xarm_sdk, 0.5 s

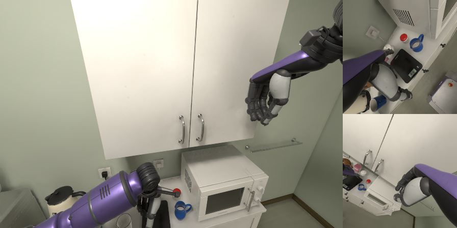R 509 -471 1537, 0 -1 -100, 100 0 0, 14, tips 27 62 217, 37 102 219, 7 102 219, -22 103 213, -49 107 191. L 597 -26 953, -33 23 -92, -89 25 38, 120, tips 31 -9 218, 47 -251 169, 10 -59 164, -16 -55 157, -34 -59 145. Head -14 21. Camera 127 -23 1735, 90 -22 -36, -24 -97 0
right.set_servo_cartesian([508.6, -470.8, 1536.9, -179.9, 0.4, 89.8])
right.set_gripper_position(69)
right.move_thumb(26.8, 62.0, 217.4)
right.move_index(36.6, 102.0, 219.3)
right.move_middle(7.3, 101.7, 219.4)
right.move_ring(-21.7, 102.9, 213.0)
right.move_little(-48.6, 106.8, 191.3)
left.set_servo_cartesian([596.8, -25.9, 952.9, 157.6, 6.9, -108.7])
left.set_gripper_position(605)
left.move_thumb(31.5, -9.4, 218.2)
left.move_index(47.1, -251.3, 169.5)
left.move_middle(9.7, -59.0, 163.7)
left.move_ring(-16.0, -55.1, 157.3)
left.move_little(-33.7, -58.7, 145.5)
head.move(-13.8, 20.5)

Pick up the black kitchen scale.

right.set_servo_cartesian([508.0, -470.4, 1537.6, -179.9, 0.2, 89.9])
right.set_gripper_position(70)
right.move_thumb(26.7, 62.0, 217.4)
right.move_index(36.6, 101.4, 218.7)
right.move_middle(7.3, 101.9, 219.5)
right.move_ring(-21.8, 102.8, 213.0)
right.move_little(-48.6, 106.7, 191.3)
left.set_servo_cartesian([606.3, -25.8, 953.6, 158.0, 7.4, -108.2])
left.set_gripper_position(604)
left.move_thumb(31.5, -9.3, 218.2)
left.move_index(47.1, -251.4, 169.4)
left.move_middle(9.3, -59.2, 163.8)
left.move_ring(-16.1, -55.0, 156.9)
left.move_little(-30.5, -59.2, 146.1)
